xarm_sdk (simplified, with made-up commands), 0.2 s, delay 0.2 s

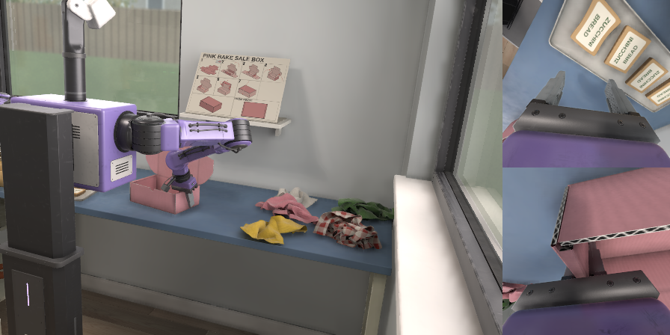R 478 -178 24, 36 -8 -93, 17 99 -2, 13. L 427 250 101, 0 -1 -100, 81 58 0, 76. Base. Camera -1034 -937 629, 92 31 -25, 33 -94 7
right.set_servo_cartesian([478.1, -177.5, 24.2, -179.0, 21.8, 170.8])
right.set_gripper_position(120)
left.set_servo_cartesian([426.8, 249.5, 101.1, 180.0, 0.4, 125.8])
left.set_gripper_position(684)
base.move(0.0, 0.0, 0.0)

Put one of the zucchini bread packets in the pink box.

right.set_servo_cartesian([478.6, -179.0, 21.0, -177.3, 22.8, 171.4])
right.set_gripper_position(75)
left.set_servo_cartesian([370.5, 310.0, 81.5, 180.0, -0.2, 104.7])
